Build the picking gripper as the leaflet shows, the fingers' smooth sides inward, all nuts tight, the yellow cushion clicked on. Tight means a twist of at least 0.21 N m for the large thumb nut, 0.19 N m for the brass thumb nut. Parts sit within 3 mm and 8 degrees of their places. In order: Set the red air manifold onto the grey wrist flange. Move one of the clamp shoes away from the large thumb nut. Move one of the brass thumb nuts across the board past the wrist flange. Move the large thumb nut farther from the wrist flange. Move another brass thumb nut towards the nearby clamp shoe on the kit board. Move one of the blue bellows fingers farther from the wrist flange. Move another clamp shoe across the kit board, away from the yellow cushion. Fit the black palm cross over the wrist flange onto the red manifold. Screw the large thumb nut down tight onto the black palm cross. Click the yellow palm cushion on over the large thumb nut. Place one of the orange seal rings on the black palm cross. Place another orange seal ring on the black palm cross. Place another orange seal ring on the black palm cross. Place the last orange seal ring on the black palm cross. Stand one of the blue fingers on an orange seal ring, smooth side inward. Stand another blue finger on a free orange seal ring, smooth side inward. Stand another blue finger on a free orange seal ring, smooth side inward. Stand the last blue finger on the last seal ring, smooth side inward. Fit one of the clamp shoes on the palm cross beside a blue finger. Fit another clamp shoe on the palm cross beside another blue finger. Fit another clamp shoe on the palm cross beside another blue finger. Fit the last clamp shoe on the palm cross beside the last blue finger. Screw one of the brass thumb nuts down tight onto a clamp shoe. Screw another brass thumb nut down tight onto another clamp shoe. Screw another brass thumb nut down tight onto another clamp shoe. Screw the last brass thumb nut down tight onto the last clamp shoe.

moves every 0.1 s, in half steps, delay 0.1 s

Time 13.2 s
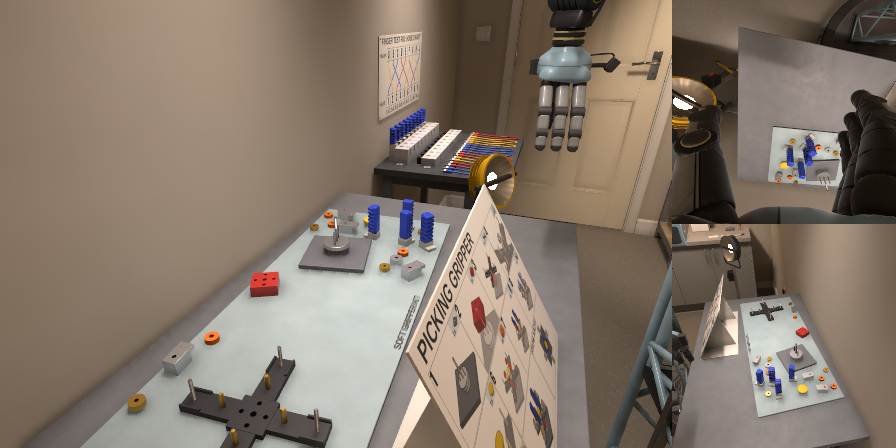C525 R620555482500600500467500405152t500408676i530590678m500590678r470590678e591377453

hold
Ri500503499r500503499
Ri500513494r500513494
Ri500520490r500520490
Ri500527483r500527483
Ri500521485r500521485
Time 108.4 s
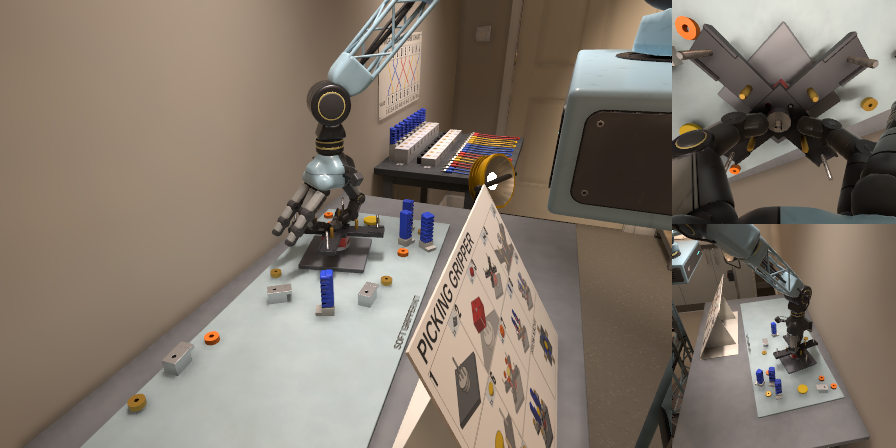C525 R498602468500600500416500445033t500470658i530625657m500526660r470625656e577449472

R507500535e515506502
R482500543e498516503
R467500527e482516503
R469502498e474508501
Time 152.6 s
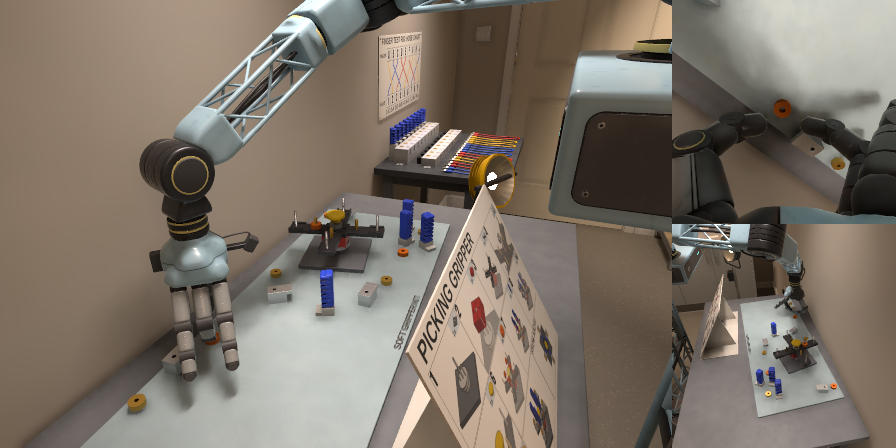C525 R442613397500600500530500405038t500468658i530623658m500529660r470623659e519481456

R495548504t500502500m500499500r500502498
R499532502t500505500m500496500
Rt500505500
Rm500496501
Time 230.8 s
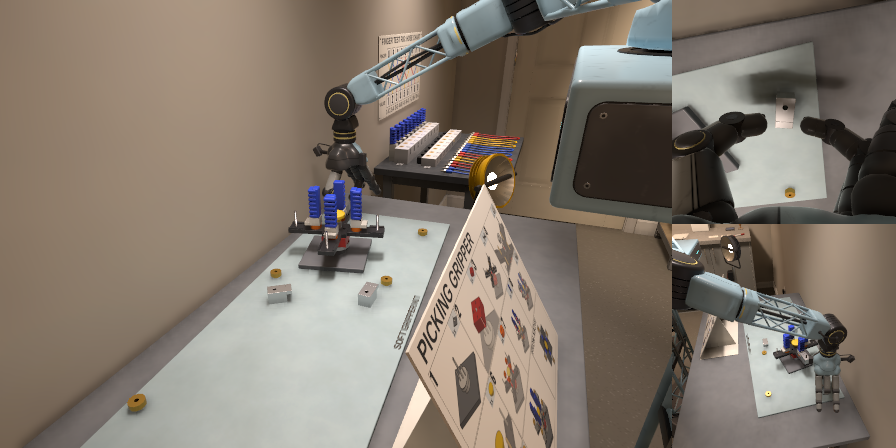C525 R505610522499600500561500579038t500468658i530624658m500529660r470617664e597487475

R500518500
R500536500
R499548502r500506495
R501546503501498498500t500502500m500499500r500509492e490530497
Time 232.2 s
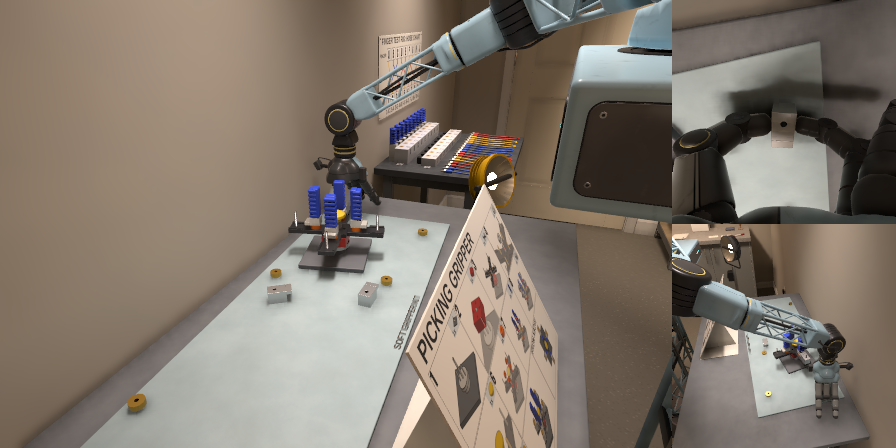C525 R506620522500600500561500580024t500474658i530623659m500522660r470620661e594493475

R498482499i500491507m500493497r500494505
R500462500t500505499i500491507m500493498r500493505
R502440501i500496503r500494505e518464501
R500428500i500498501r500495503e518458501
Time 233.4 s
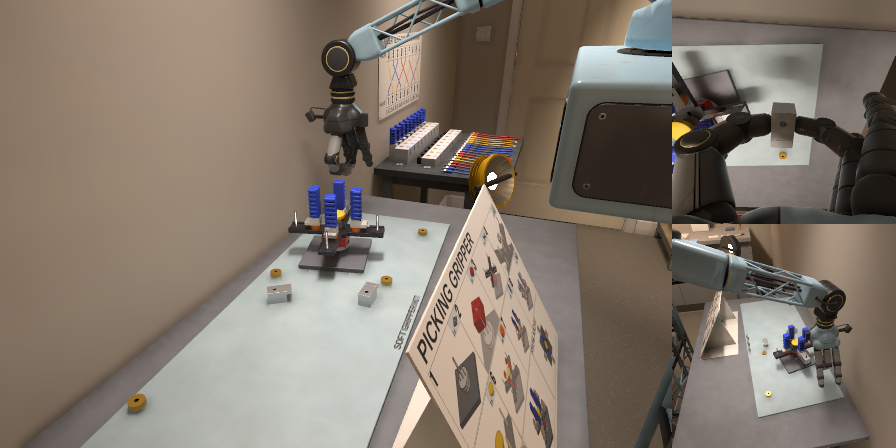C525 R504581512500600501540499592021t500475658i530602673m500520660r470602674e604467474

R471446396498420499500i500498501e503466495
R472456395498420499500e498474496
R471464396498420499500i500499500e492478498
R471472396498420499500e484484500
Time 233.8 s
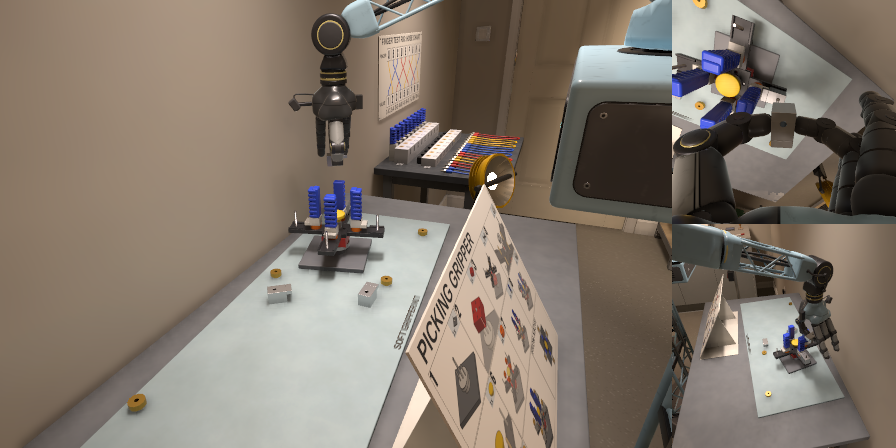C525 R499570492500600501486499599021t500475658i530599675m500520660r470602674e605459473

R469482395498420499500e478490501
R470490394498420499500i500497501m500492496e473496502
R472500395498420499500e467502504
R472506399498422499500e462508505
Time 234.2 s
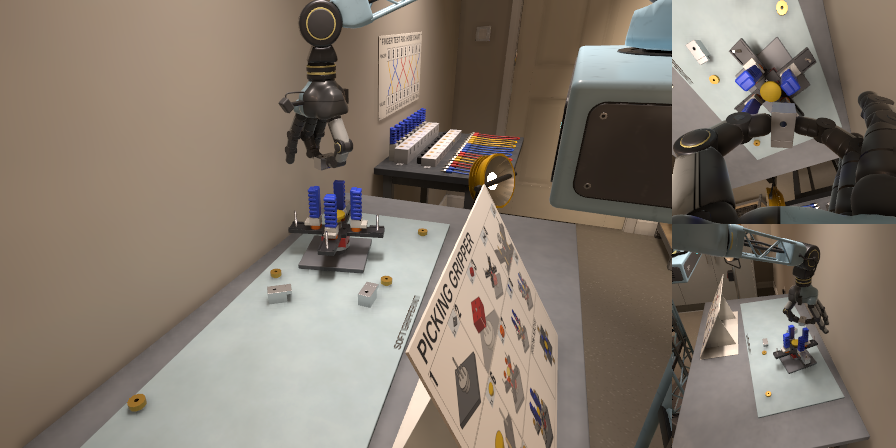C525 R493566471500600501434499575021t500475658i530597675m500520660r470602674e601456473

R474514407498428499500e459514506
R476522418498438499500e461518507
R483532439500454500500
R490542459499470502500
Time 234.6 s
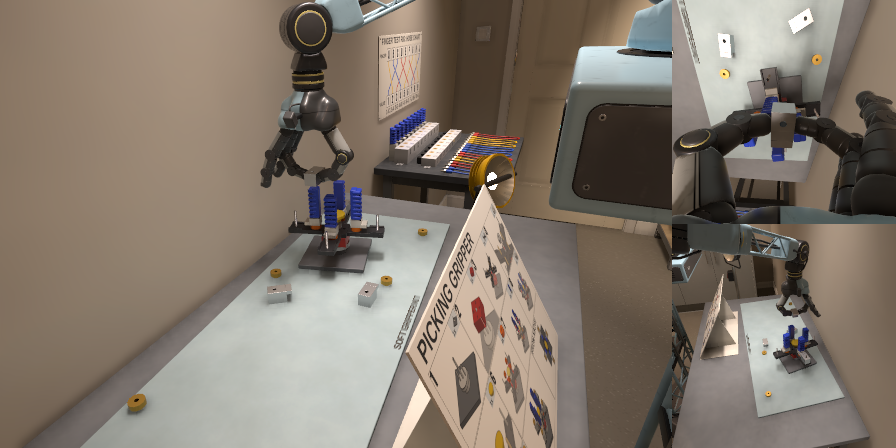C525 R488568452500600500406500533021t500475658i530595676m500520660r470602674e593458474

R495554481497486501500e481538505
R499560495498496499500e491542507
R500560500500500500500e488542504
R500552500e495532504
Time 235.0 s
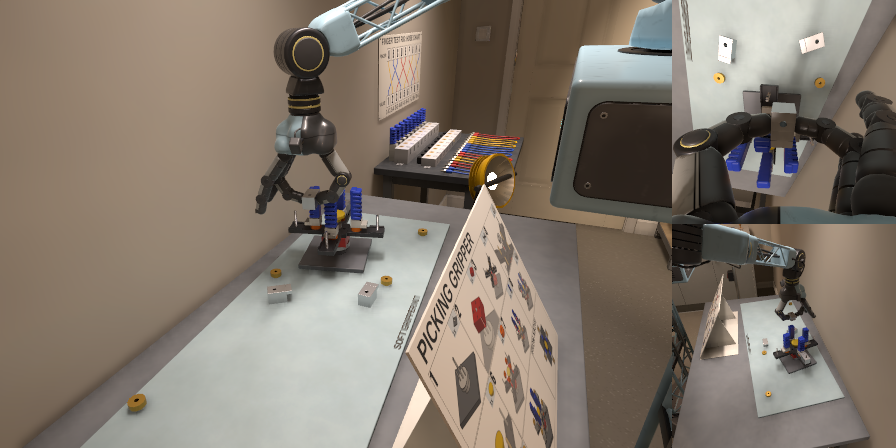C525 R486579446501600500402501519021t500475658i530595676m500520660r470602674e588465475

R501532498
hold
hold
hold
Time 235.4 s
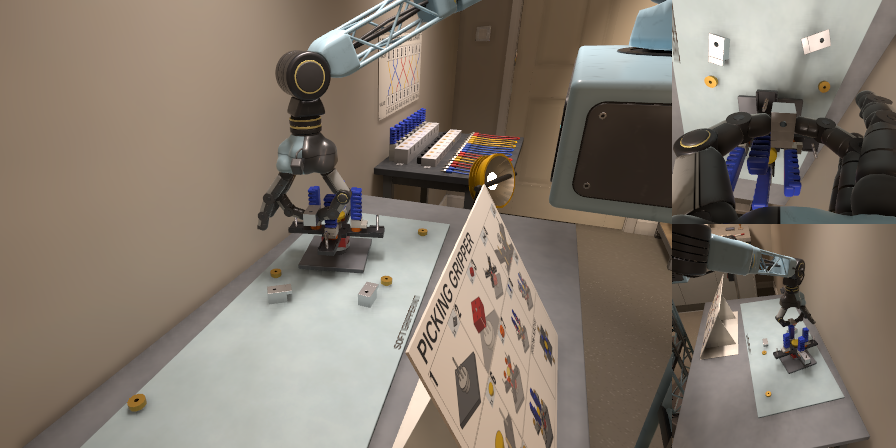C525 R486586446500600500402500519021t500475658i530595676m500520660r470602674e587469476

hold
hold
R502500501
hold
hold
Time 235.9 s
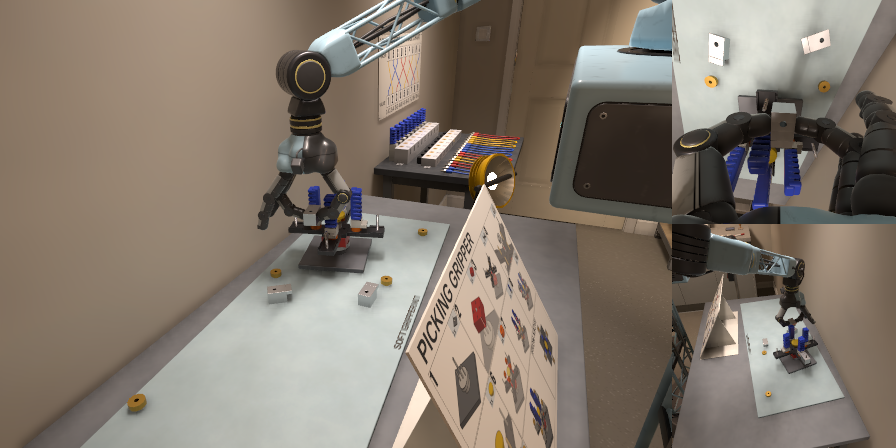C525 R486586446500600500402500519021t500475658i530595676m500520660r470602674e587469476

hold
R513506501
R527512505497500501500
R536514505
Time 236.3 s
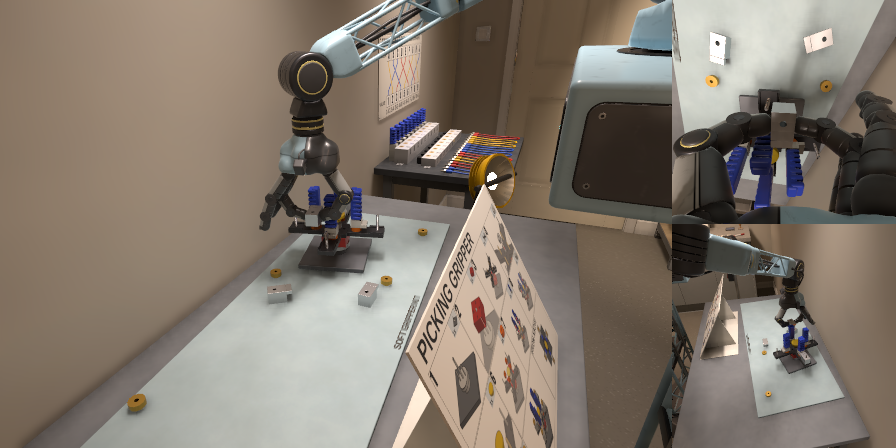C525 R488587447500600500402500519021t500475658i530595676m500520660r470602674e588469476

R535514504e533508499
R520512502e519510500
R507508500
R500508500
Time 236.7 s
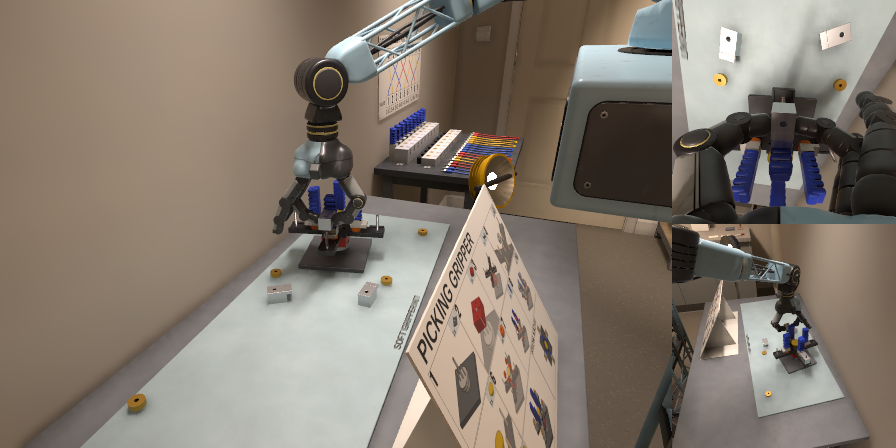C525 R494589448500600499402500519021t500475658i530595676m500520660r470602674e594471476

R500512500
R500514500
R500514500
R500510500
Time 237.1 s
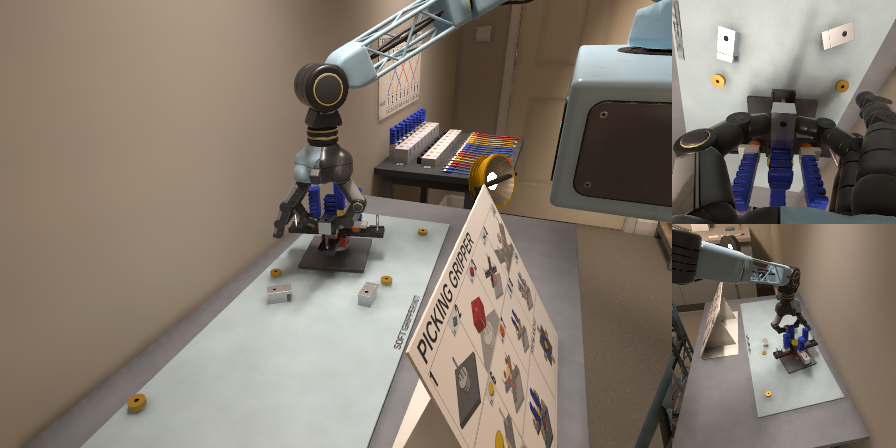C525 R494592448500600499402500519021t500475658i530595676m500520660r470602674e594472476

R500508500
R500508500
R499512497
R499518497e502520501
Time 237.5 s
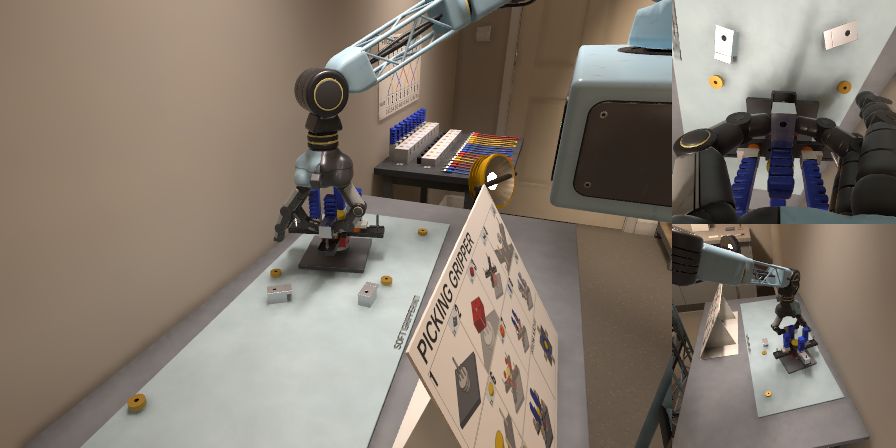C525 R494594447500600499402500520021t500475658i530595676m500520660r470602674e593473476

R500522500
R500526500
R500524500
R501522498
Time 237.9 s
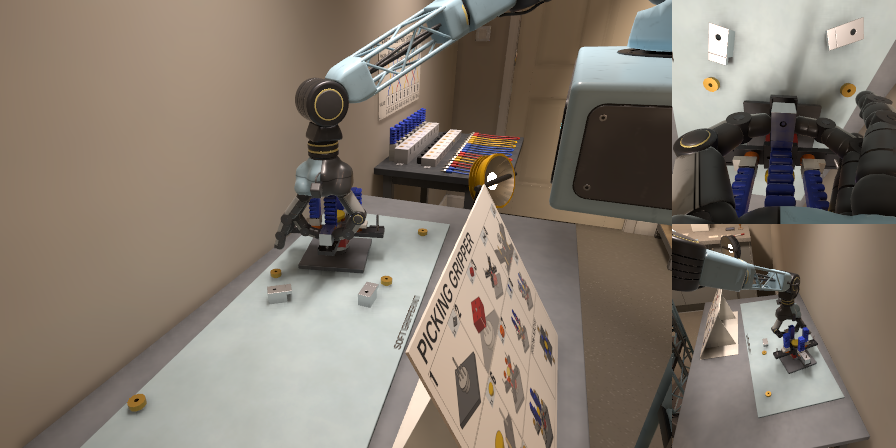C525 R494599447500600499402500520021t500475658i530595676m500520660r470602674e593477476

R500514500
R500506500
hold
hold
Rt500502499m500496498r500503498
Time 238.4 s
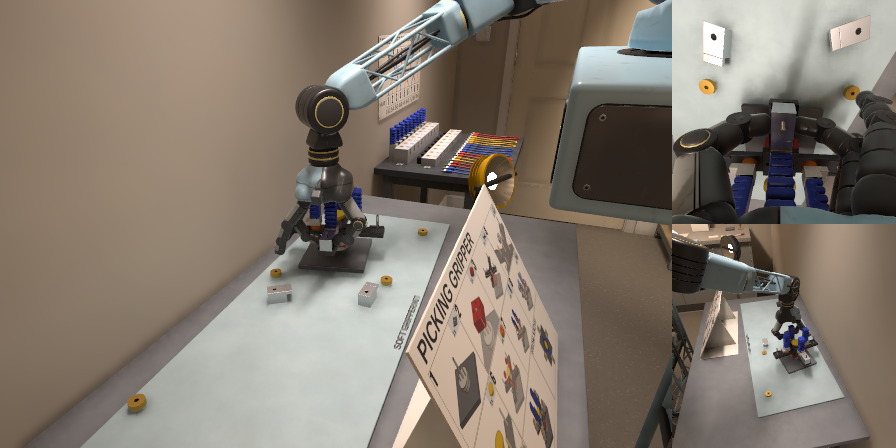C525 R494601447500600499402500519021t500475658i530595676m500520660r470602674e592478476

Rt500499500m500499500r500501500
R500500500m500501500
Rt500499500
R500498500t500499500m500501500
R500494500t500499500i500502499m500501500
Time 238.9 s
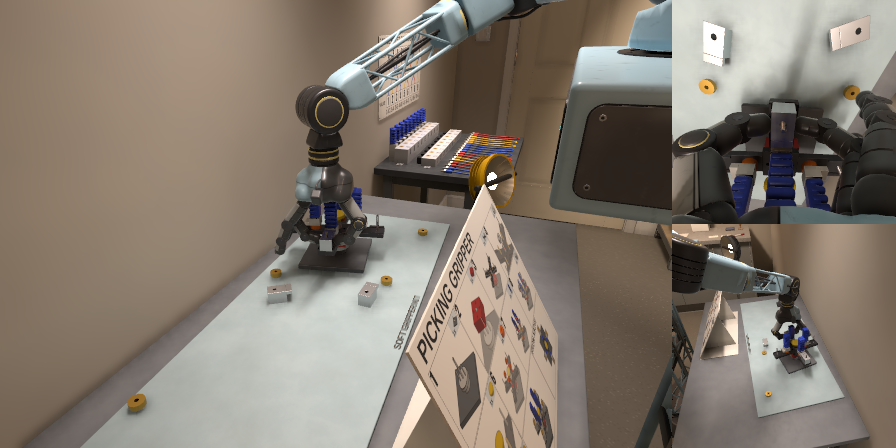C525 R494601447500600499402500519024t500474658i530595676m500521660r470602674e592478476

R500482500t500495501i500507497m500506500r500505497e507494500
R500470500t500492500i500516491m500509500r500513491
R500460500t500495500i500517490m500507500r500515489
R498460496498502499500t500498500i500516489m500503500r500510493
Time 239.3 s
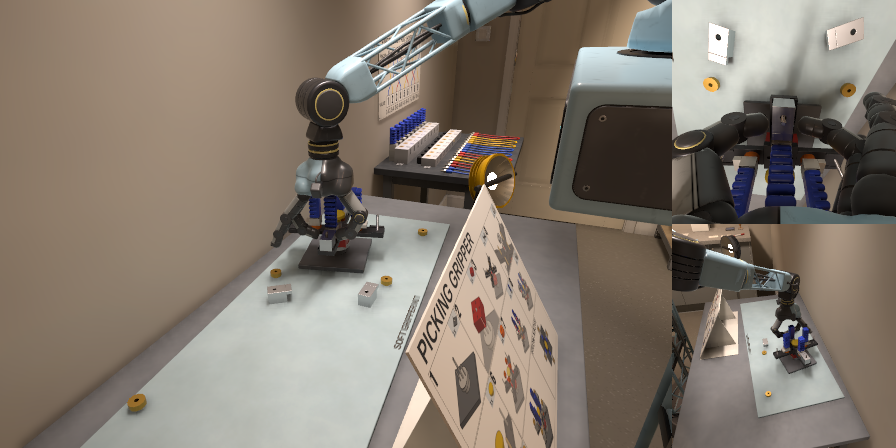C525 R494597447500600499402500519036t500469658i530606671m500528660r470610669e593477476

R486468489498516499500i500513490r500511491e493486500
R475480480500534500500i500510492r500508493e483504501
R460494469500554500500i500507495e460516501
R449504460500566500500i500504497r500503497e448528502
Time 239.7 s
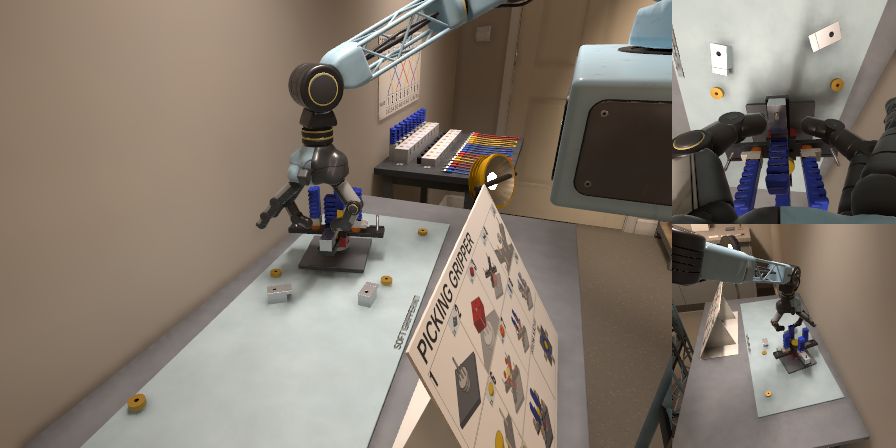C525 R490591445499600499406500535038t500468658i530622659m500529660r470622659e592473476

R444512457500572500500
R444524457500574500500
R444530457500574500500e439550496
R443538455498574499500e437564493
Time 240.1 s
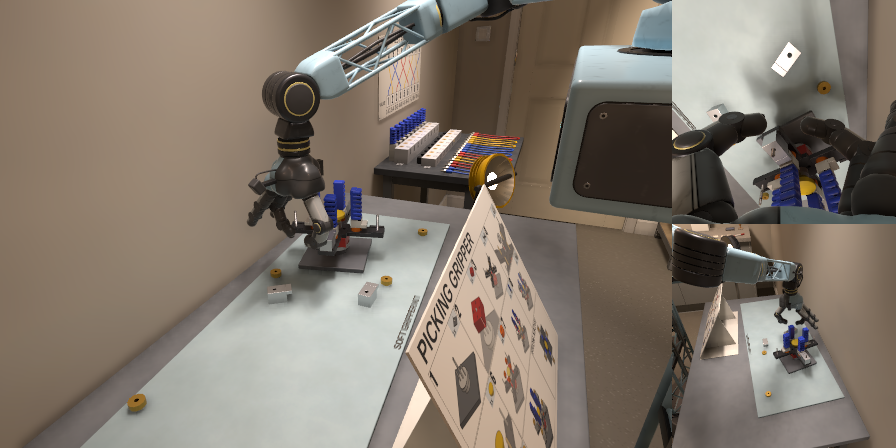C525 R479594436499600499436500577038t500468658i530624657m500529660r470624657e580479476

R446542458500572500500e442562491
R456546464500560500500e446554489
R467548473502542501500e464550490
R483546485502522501500
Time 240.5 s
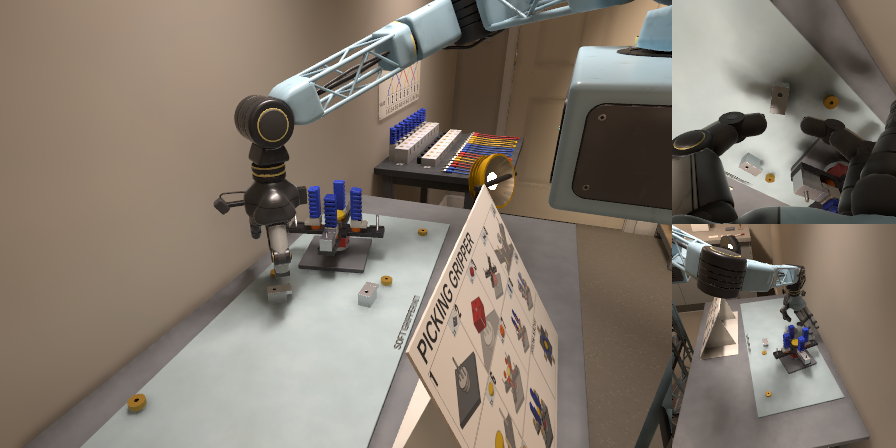C525 R469603428500600499478501597038t500468658i530624657m500529660r470624657e567491474

R496538495
R500520500
hold
hold
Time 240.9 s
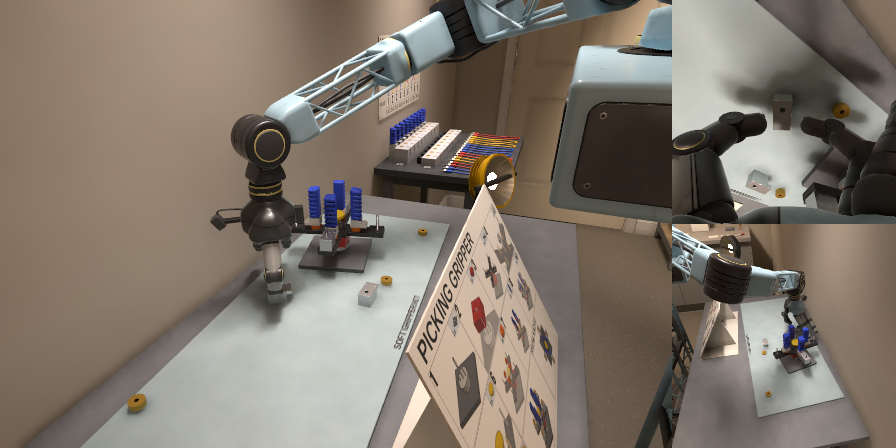C525 R467610427500600500484500599038t500468658i530624657m500529660r470624657e564497473

hold
R503508499
R505518499498500499500
R507524497
R504522498e504520498
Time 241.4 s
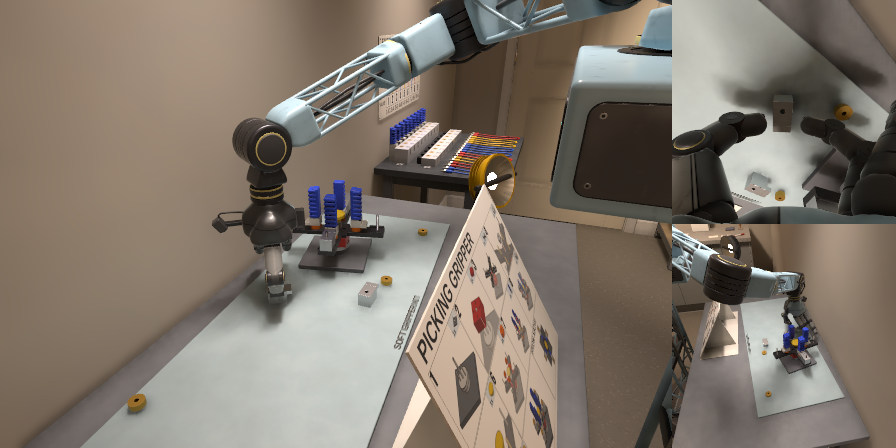C525 R468612427500600499484500599038t500468658i530624657m500529660r470624657e564498473

R504522498
R503524499
R500526500
R498526499t500502500m500498500
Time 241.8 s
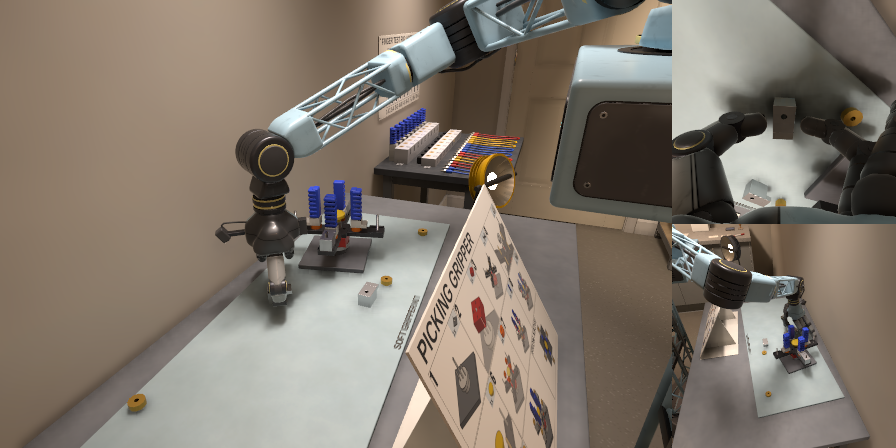C525 R469617427500600499484501599038t500468658i530624657m500529660r470624657e564501472

R500516500t500506500m500495500
Rm500495500
Rm500495500
Rt500503500m500495500
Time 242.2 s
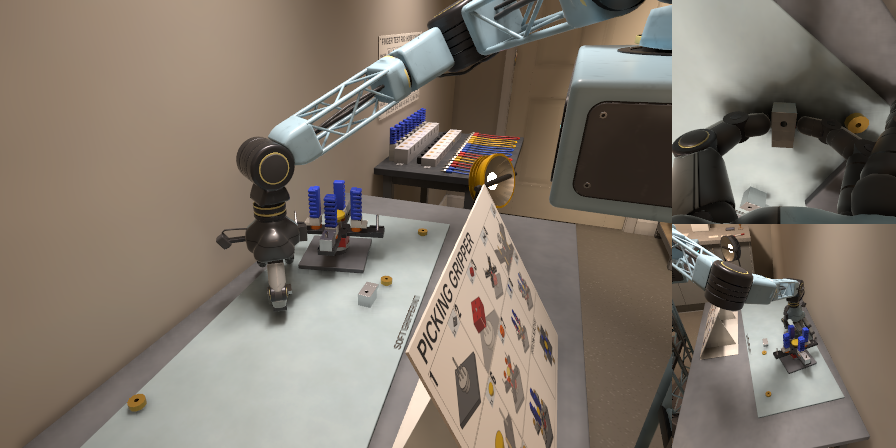C525 R469620427500600499484501599029t500473658i530624657m500525660r470624657e563503472

Rm500495500
Rt500503499m500495500
Rt500499499m500499500
Rt500501498i500499501m500497498r500499501
Rt500503498i500493505m500495497r500495505
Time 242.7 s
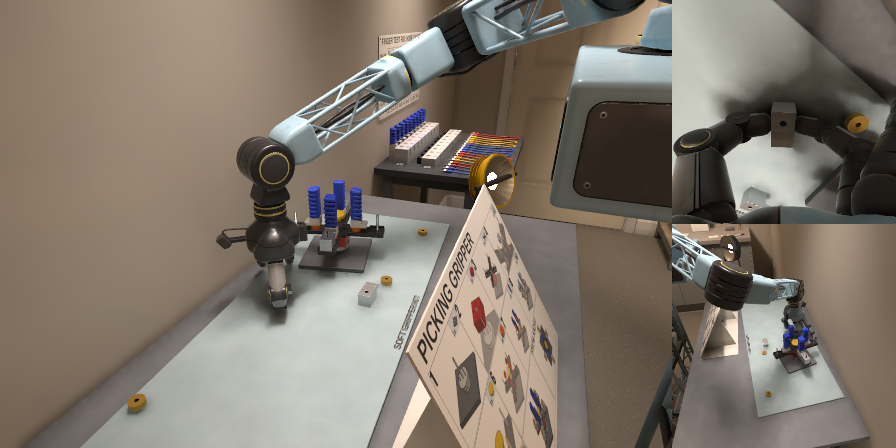C525 R469620427500600499484501599023t500474658i530624657m500521661r470624657e564503472

Rt500504498i500493506m500493496r500493506
R500488500i500492506r500492506
R500472500t500505498i500492506m500493497r500492506e505488503
R500456500i500492506r500492506e509480505
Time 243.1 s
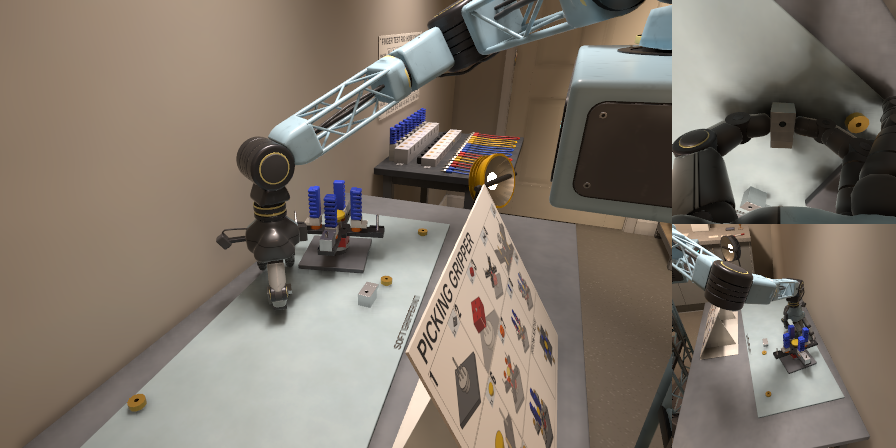C525 R469619427500600499484501599022t500474657i530617663m500520659r470617663e564502472

R500448500t500505499i500492505r500492505e510474506
R507438504500490500500i500492505r500492505e509454508
R515432509500476500500i500492505r500492505e522446511
R529424517500454500500i500492505r500492505e537434513
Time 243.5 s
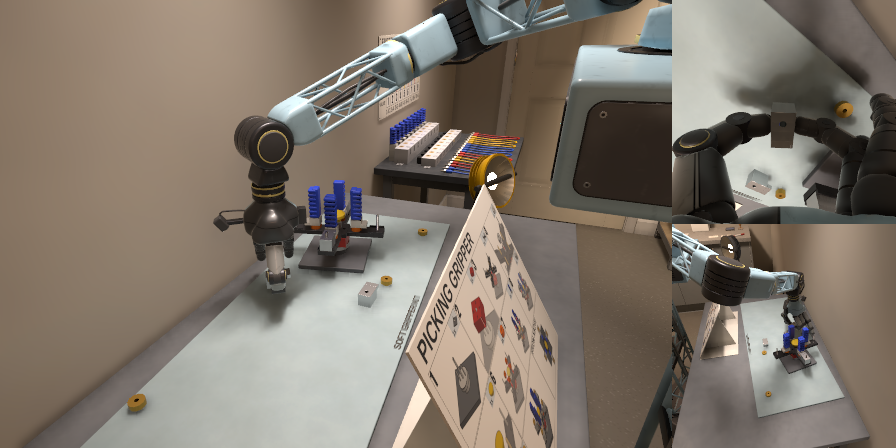C525 R469609427500600500481500598021t500475658i530607670m500520659r470608670e566496473

R541422525500438500500i500492504m500492497r500492504e545428511
R548428529500428500500e550420509
R551434528501424498500i500496502r500496502
R550438530501422498500i500497501r500496501e555434502
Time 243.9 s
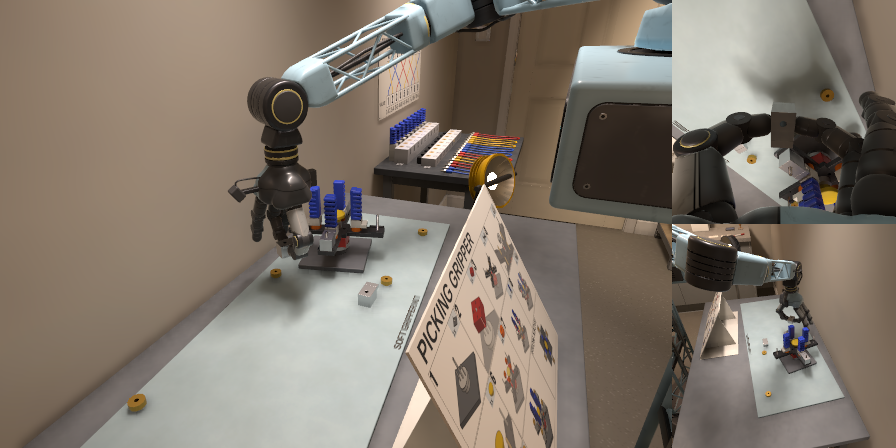C525 R477594432499600500445500583021t500475658i530598675m500520660r470598675e575482476

R550440530499422497500e558444500
R552444531498424499500e560448496
R552448531501426498500e561446495
R548452529501426498500e560452494
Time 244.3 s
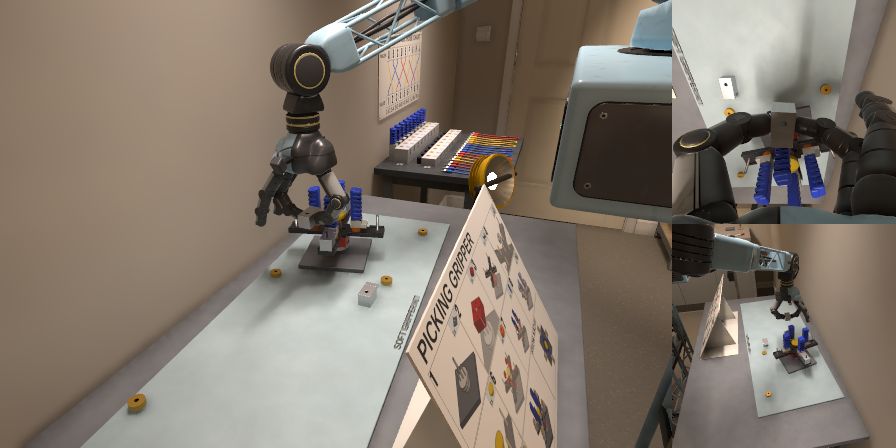C525 R487581438500600500409500541021t500475658i530595676m500520660r470594676e587468476

R548458529501426498500e555456491
R548466529499426497500e555462491
R549472527500428500500e558470488
R548476529500428500500e557474487
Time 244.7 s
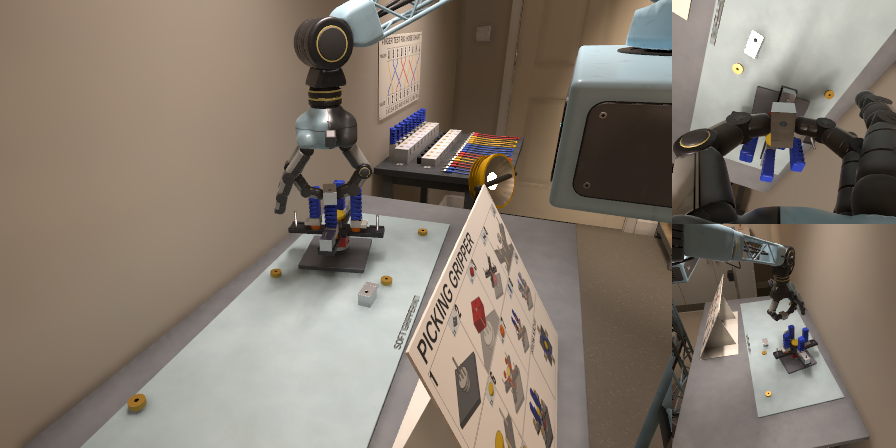C525 R497573443500600500401500490021t500475658i530595676m500520660r470594676e599460474

R550482530501426498500e552480487
R548490529501426498500e554486488
R548496529501426498500e554490488
R549500527500428500500e550490486
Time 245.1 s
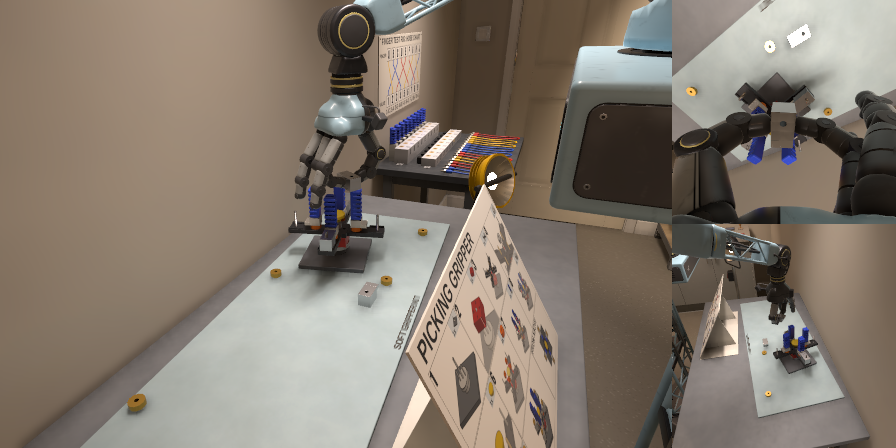C525 R507569449500600500419500441021t500475658i530595676m500520660r470594676e611455471

R549506527500428500500e550494486
R546512528501428498500e547502488
R540522524501440498500
R529532517501456498500
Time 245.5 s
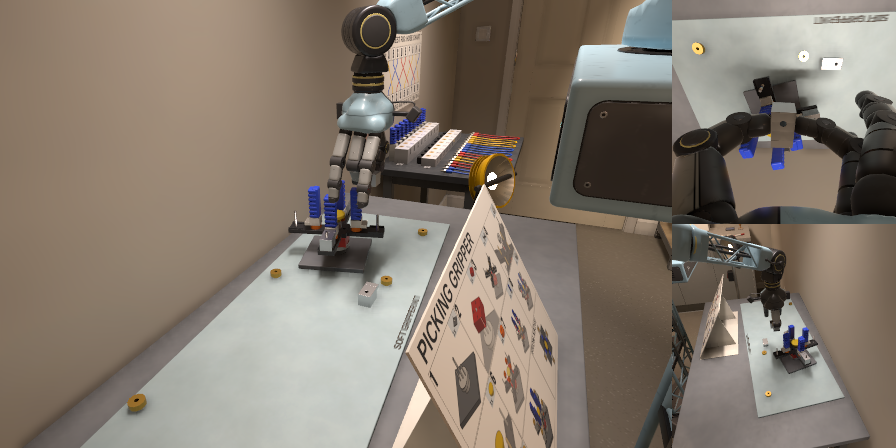C525 R517570455500600500459500409021t500475658i530595676m500520660r470594676e622455468

R517542510502474501500
R507550504e501534505
R502554501e495540509
R498550499e490538508
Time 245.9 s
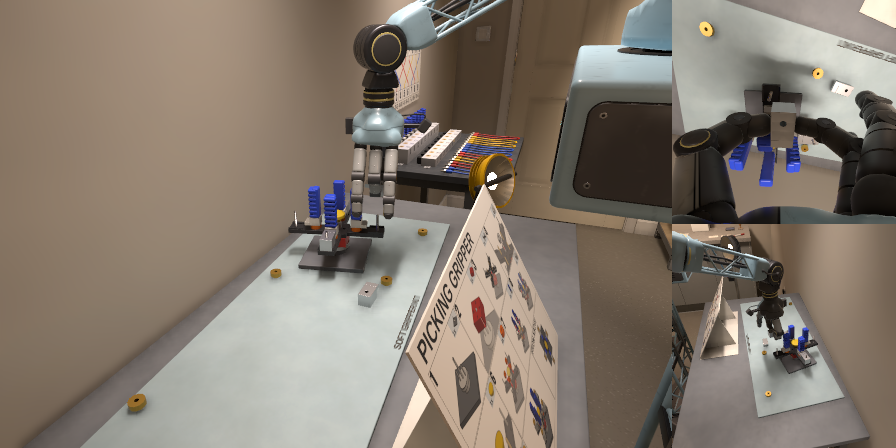C525 R521578457500600500480500402021t500475658i530595676m500520660r470594676e624459468

R501534498e492524505
R501514498
R500502500
hold
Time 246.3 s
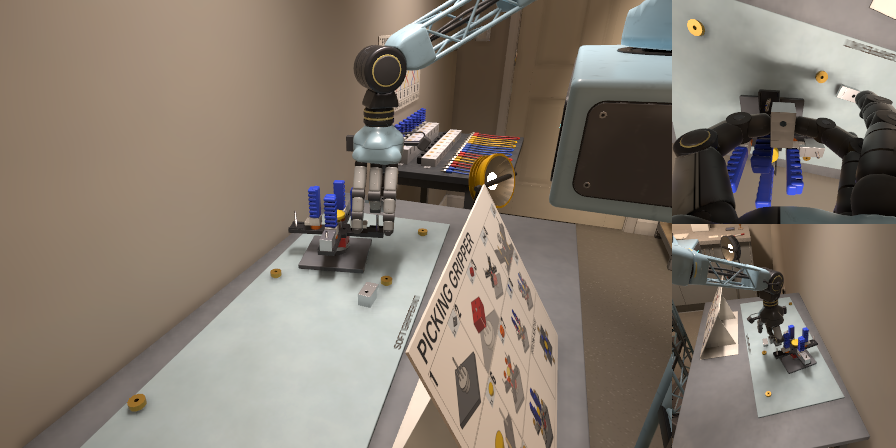C525 R521586457500600500480500402021t500475658i530595676m500520660r470594676e623464470

hold
R499504506499500497500
R495510520
R492514530498500496500
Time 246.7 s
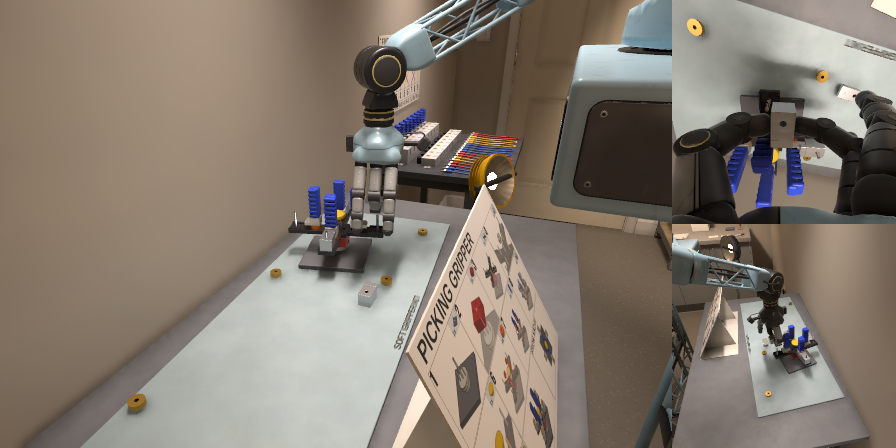C525 R521586458501600500480501402021t500475658i530595676m500520660r470594676e623464470

R492516533498500496500
R496514523e491514504
R497510510e492512502
R499508502e495510501
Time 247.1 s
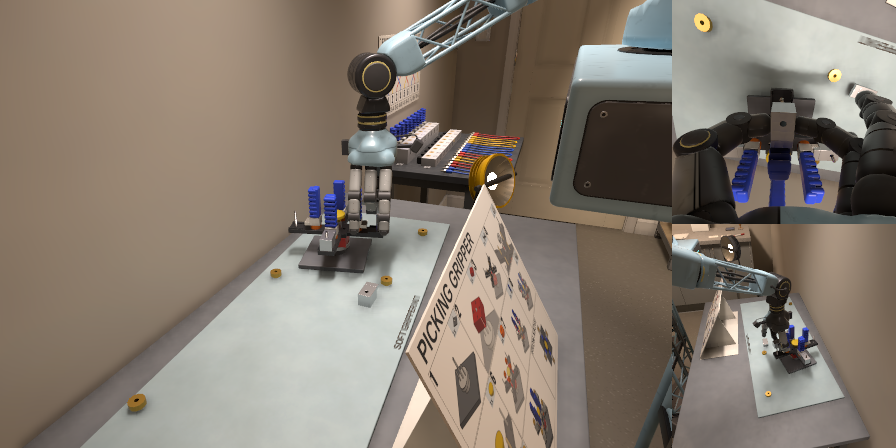C525 R520589464503600499480499402021t500475658i530595676m500520660r470594676e620466471

R500508500e495506501
R500512500e495510501
R500514500e495510501
R500512500e497512501
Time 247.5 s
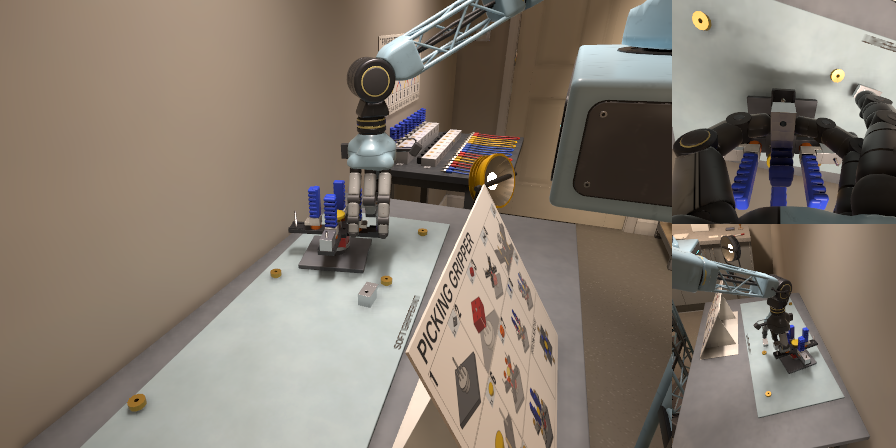C525 R520591464503600499480500402021t500475658i530595676m500520660r470594676e619468471

R500508500
R501508498
R503510499
R501516498
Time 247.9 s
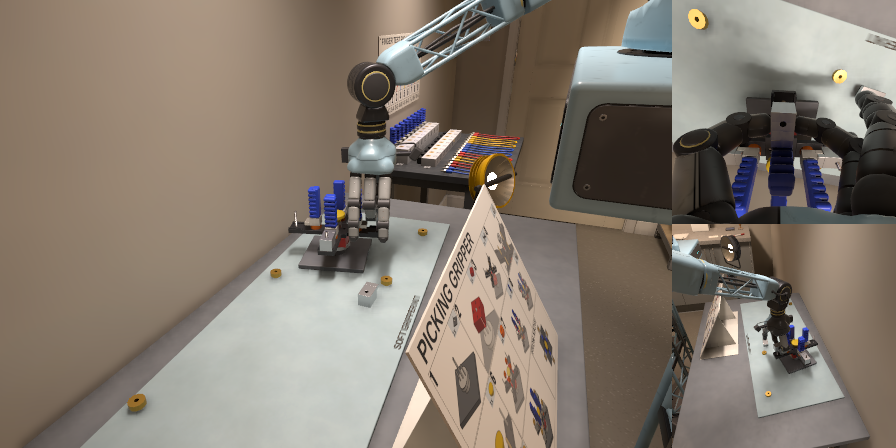C525 R520594464503600499480500402021t500475658i530595676m500520660r470594676e619470471

R500520500
R500524500e496520502
R500526500e496520502
R501524498e495522501
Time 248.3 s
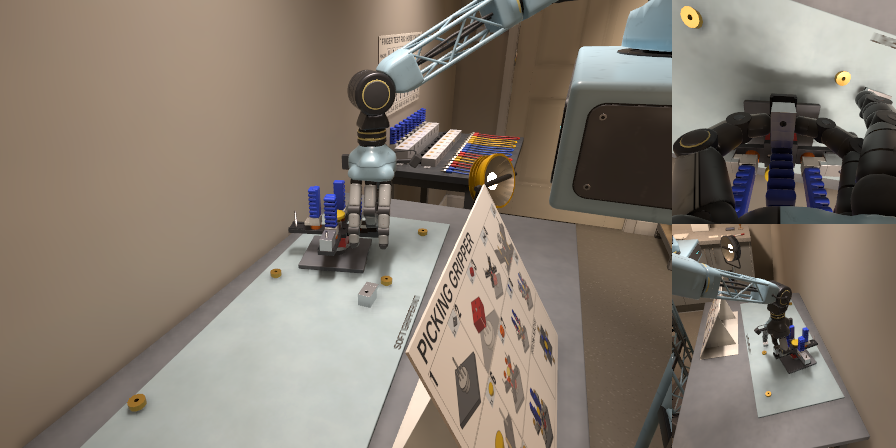C525 R520598464503600499480500402021t500475658i530595676m500520660r470594676e618472472

R500518500
R500508500
hold
R500502500
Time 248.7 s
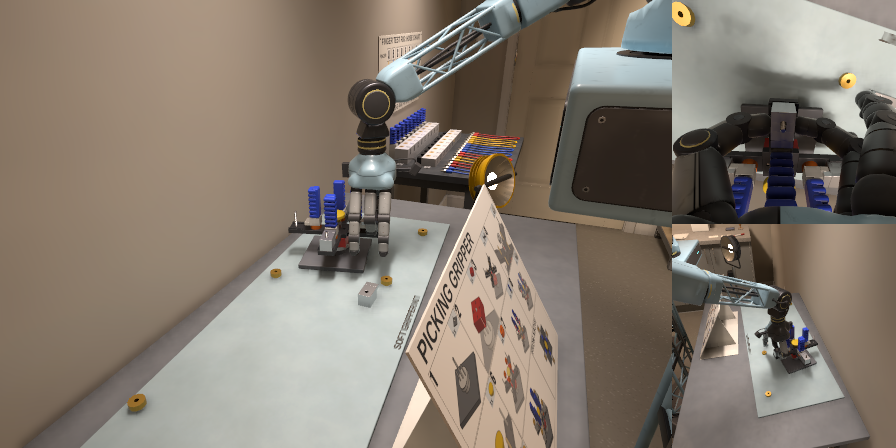C525 R520601464503600499480500402021t500475658i530595676m500520660r470594676e618475472

hold
Rt500504499
Rt500502499m500496498
R500500500t500499500m500499500
Rm500501500
Rt500499500
R500500500t500499500m500501500
R500498500t500498500i500504498m500502500r500504498
R500482500t500494501i500507497m500507500r500507497
R500460500t500493500i500515492m500509500r500515492e507474497
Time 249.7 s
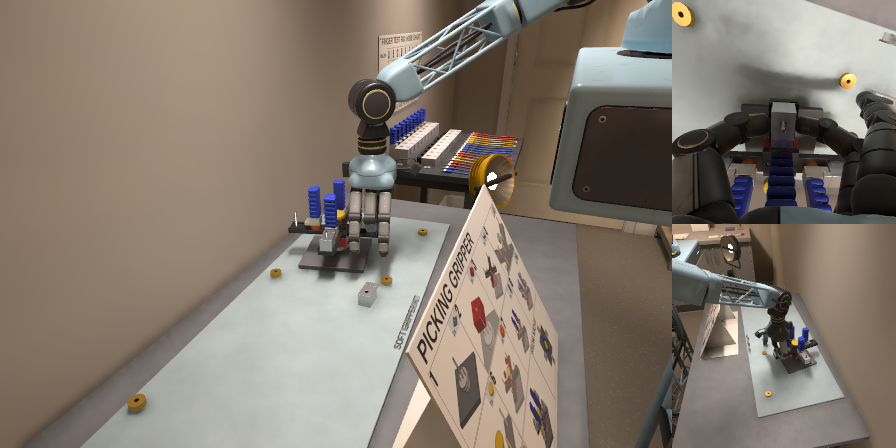C525 R520601464503600499480500402026t500473658i530597675m500523660r470596675e618475472

R500438500t500496500i500517490m500506500r500520488e510458494
R501426498i500516489r500518488e514452492
R499422497i500514490r500514490e508448491
R500422500i500510492r500509493e513448489
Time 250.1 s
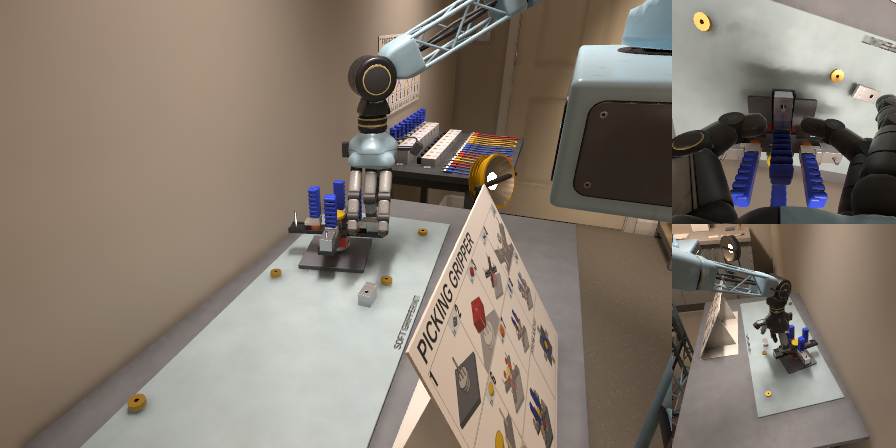C525 R520588464503600499480500402038t500468658i530616664m500530660r470617663e620467471

R498432487498488499500i500506495e508454491
R495446469498470499500i500503497r500503498e501464494
R488466442500446500500e487474499
R485484416500424500500e476482505
